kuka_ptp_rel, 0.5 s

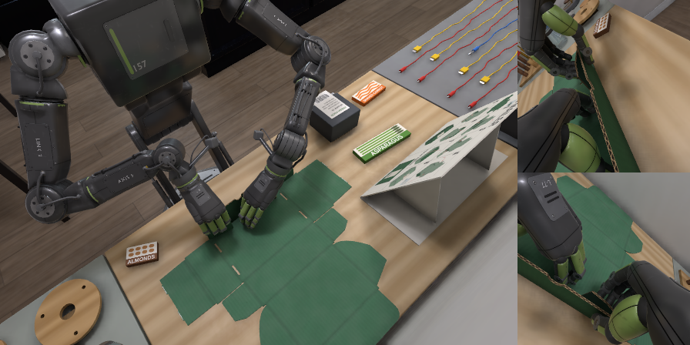R joints 30 33 -64 121 9 -87 66, 393 -83 64, -1 0 -100, 100 6 -1, 18, tips 15 31 123, 22 65 125, 4 63 124, -12 62 122, -28 64 109. L joints 45 32 -72 92 77 -52 -42, 409 35 16, 0 -2 -100, -4 100 -2, 96, tips 15 8 123, 21 -104 125, 4 -105 125, -12 -105 122, -28 -103 103. Torso joints 452. Base. Camera 819 -171 807, -52 28 -81, 60 80 -10

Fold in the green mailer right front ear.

R: PTP_REL {A1 3.87, A2 2.99, A3 4.21, A4 5.47, A5 8.14, A6 -2.76, A7 -4.94}
R: GRIP(27.0)
R: SET_thumb({thumb_x 0.6, thumb_y -1.8, thumb_z 0.3})
R: SET_index({index_x -0.5, index_y 0.5, index_z 0.1})
R: SET_middle({middle_x 0.2, middle_y 1.5, middle_z 0.6})
R: SET_ring({ring_x 0.0, ring_y -1.1, ring_z 0.0})
R: SET_little({little_x 0.0, little_y 2.2, little_z 0.0})
L: GRIP(94.5)
L: SET_thumb({thumb_x 0.2, thumb_y -1.6, thumb_z 0.3})
